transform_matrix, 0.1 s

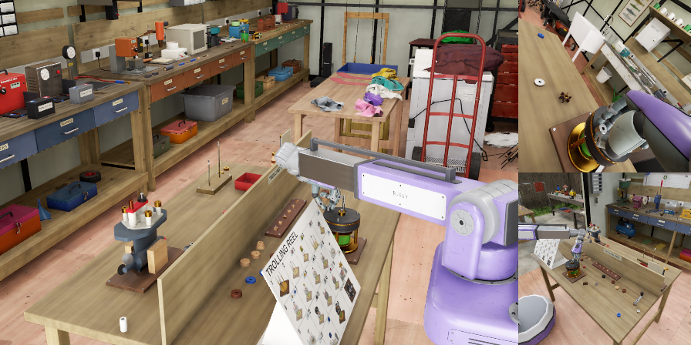R 509 -466 143, -15 -3 -99, -86 -49 14, 12, tips 14 35 122, 24 62 123, 5 61 123, -8 28 66, -17 30 57. Base. Camera 124 1181 907, 33 -87 -36, -94 -35 0
matrix: 0.490 -0.859 -0.148 0.509 -0.870 -0.492 -0.026 -0.466 -0.050 0.142 -0.989 0.143; gripper: 0.012; thumb: 0.014 0.035 0.122; index: 0.024 0.062 0.123; middle: 0.005 0.061 0.123; ring: -0.008 0.028 0.066; little: -0.017 0.030 0.057
base: 0.000 0.000 0.000

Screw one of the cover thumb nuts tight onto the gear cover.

matrix: 0.843 -0.516 -0.155 0.509 -0.526 -0.850 -0.030 -0.466 -0.116 0.107 -0.987 0.144; gripper: 0.013; thumb: 0.014 0.034 0.122; index: 0.024 0.063 0.123; middle: 0.005 0.061 0.122; ring: -0.008 0.028 0.065; little: -0.016 0.031 0.058
